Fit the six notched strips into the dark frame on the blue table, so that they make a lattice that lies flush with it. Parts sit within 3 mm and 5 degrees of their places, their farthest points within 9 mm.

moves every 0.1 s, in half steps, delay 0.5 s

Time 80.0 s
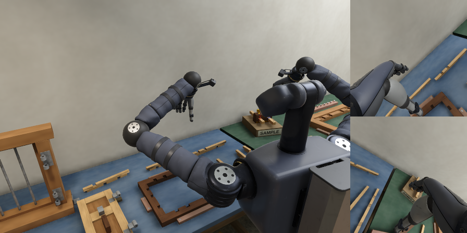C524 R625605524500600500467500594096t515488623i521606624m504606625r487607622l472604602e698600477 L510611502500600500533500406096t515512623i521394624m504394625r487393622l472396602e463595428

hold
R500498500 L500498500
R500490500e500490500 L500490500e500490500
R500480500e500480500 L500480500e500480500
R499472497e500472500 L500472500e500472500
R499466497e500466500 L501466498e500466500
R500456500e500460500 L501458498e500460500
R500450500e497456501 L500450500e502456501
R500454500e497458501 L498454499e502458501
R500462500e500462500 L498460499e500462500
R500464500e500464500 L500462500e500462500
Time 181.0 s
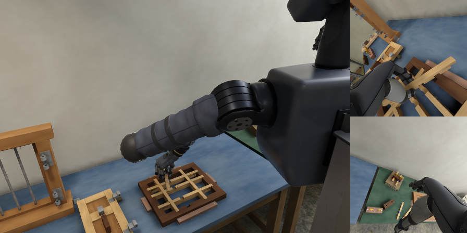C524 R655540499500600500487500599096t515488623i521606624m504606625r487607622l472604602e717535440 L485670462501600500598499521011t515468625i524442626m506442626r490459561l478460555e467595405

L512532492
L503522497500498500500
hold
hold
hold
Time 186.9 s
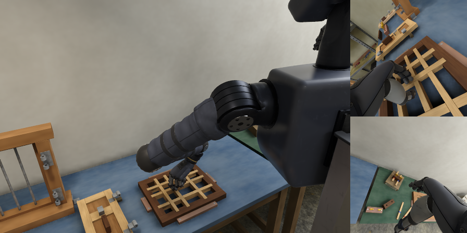C524 R655540499500600500487500599096t515488623i521606624m504606625r487607622l472604602e717535440 L498678457500600501588499548021t515471624i524435625m507435625r490460566l479461560e476606408

L453434457e455434456
L464452468
L477468478
L489484489
hold
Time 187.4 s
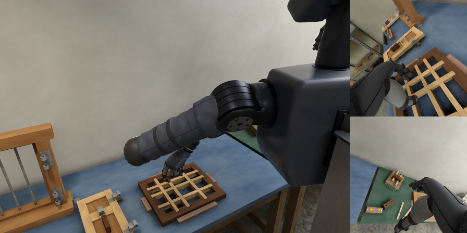C524 R655540499500600500486500599096t515488623i521606624m504606625r487607622l472604602e716535440 L491658451501600501588499548050t515485624i524420625m506421625r490460566l479461560e464592401

hold
hold
L501516503t500495500i500504500m500504500
L502532505t500487500i500512500m500512500
L504552510i500512500m500512500
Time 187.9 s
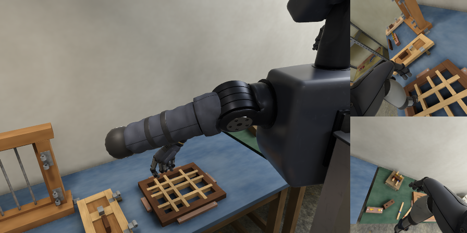C524 R655540499500600500486500599096t515488623i521606624m504606625r487607622l472604602e716535440 L484648445501600501588499548050t515486624i524420625m506421625r490460566l479461560e459584395

L507566516t500499500i499502500m500501500
L508572516499500502500t501496499i499502499m500502499r500500498l500500499
L507574516t500499500i500504500m500504500r500501500l499500500
L505572513t500497500i500504500m500505500r500500501l499500500
L506564511t500497500i500504500m500503500r500500501l500500501e521528517
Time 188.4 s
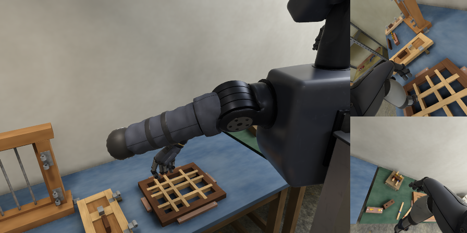C524 R655540499500600500486500599096t515488623i521606624m504606625r487607622l472604602e716535440 L484653445501600501588499548035t515478624i524428625m506428626r490460566l479461560e461588397

L503548508500500500500t500497500i500501500m500502500r500500499l501500500
L500532504t500498500i500501500m500501500r499500500
L500522500t500498500i500501500m500502500r500500499
L501516498t500500501m500499500r500500501
L501514498m500499500
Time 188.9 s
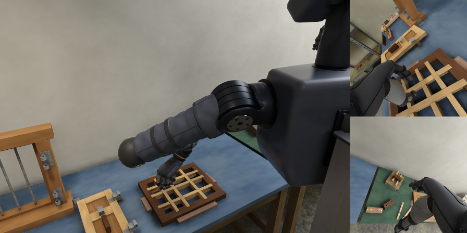C524 R655540499500600500486500599096t515488623i521606624m504606625r487607622l472604602e716535440 L486673450500600500588500548025t515474624i524434625m506434625r490460566l478461560e467598401

Lt500501500i500499501
Lm500498501
hold
L503510499i501498501m500498501
L503496499
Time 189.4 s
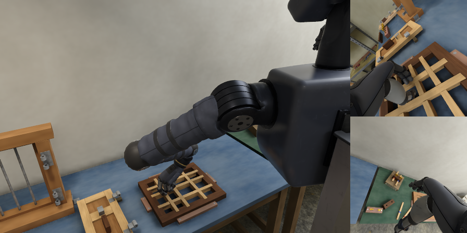C524 R655540499500600500486500599096t515488623i521606624m504606625r487607622l472604602e717535440 L486679450499600500588501548020t515471625i523436625m506436625r490460566l479461560e469600402

L501478498t500504500i501493501m500493501
L495448496t500512500i500486500m500486500
L489424491t500513500
L474418474
L458420459
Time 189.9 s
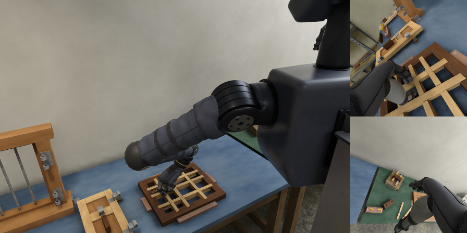C524 R655540499500600500487500599096t515488623i521606624m504606625r487607622l472604602e717535440 L486679450499600500588501548022t515472624i524435625m506435625r490460566l479461560e469600402

L452426454
L454434455
L464450466
L478466480
L489484489
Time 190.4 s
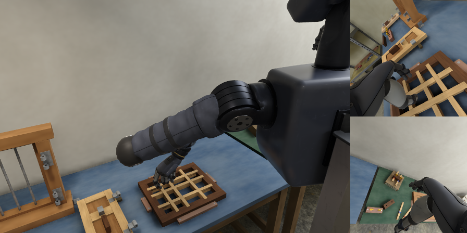C524 R655540499500600500486500599096t515488623i521606624m504606625r487607622l472604602e716535440 L482663447500600500588500548048t515484624i524421626m506421626r490460566l479461560e461588395

hold
hold
hold
hold
hold
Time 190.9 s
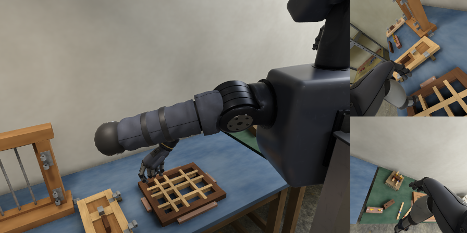C524 R655540499500600500486500599096t515488623i521606624m504606625r487607622l472604602e716535440 L472648438500600500588500548050t515485624i524421626m506421626r490460566l479461560e455574386

hold
hold
hold
hold
hold
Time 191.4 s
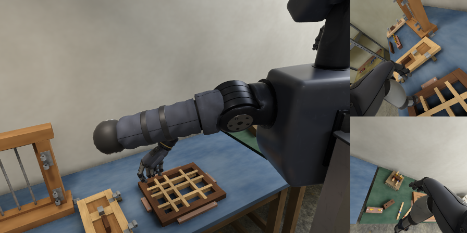C524 R655540499500600500486500599096t515488623i521606624m504606625r487607622l472604602e716535440 L472649437500600500588500548050t515485624i524421626m506421626r490460566l479461560e455574386

hold
hold
hold
hold
hold
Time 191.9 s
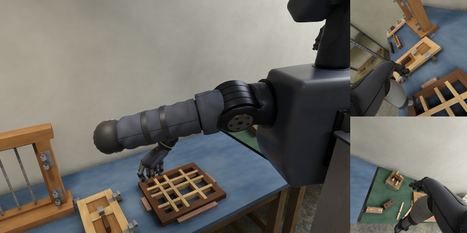C524 R655540499500600500486500599096t515488623i521606624m504606625r487607622l472604602e716535440 L472649437500600500588500548050t515485624i524421626m506421626r490460566l479461560e455574386

hold
hold
hold
hold
hold
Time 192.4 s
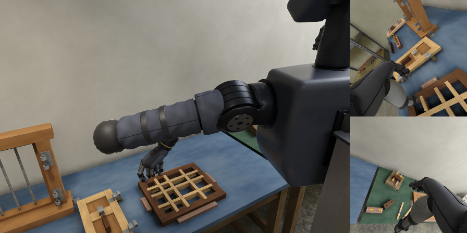C524 R655540499500600500486500599096t515488623i521606624m504606625r487607622l472604602e716535440 L472649437500600500588500548050t515485624i524421626m506421626r490460566l479461560e455574386

done
